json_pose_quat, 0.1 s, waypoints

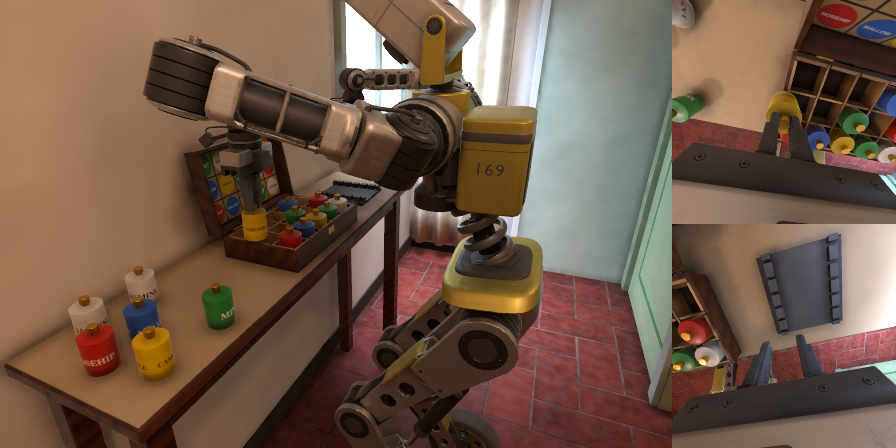R 345 -302 143, 0 0 -100, -1 -100 0, 34. L 388 136 139, 0 1 -100, -1 -100 -1, 15. Base. Camera -134 808 436, 41 -83 -39, -90 -43 -3
{"right": {"position": [0.345, -0.302, 0.143], "rotation": [0.001, 1.000, -0.007, -0.001], "gripper": 0.034}, "left": {"position": [0.388, 0.136, 0.139], "rotation": [0.004, -1.000, 0.005, 0.002], "gripper": 0.015}, "base": [0.000, 0.000, 0.000]}

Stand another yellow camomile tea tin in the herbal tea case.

{"right": {"position": [0.344, -0.302, 0.143], "rotation": [0.001, 1.000, -0.011, 0.001]}, "left": {"position": [0.381, 0.065, 0.147], "rotation": [0.000, -1.000, 0.009, -0.003], "gripper": 0.000}}
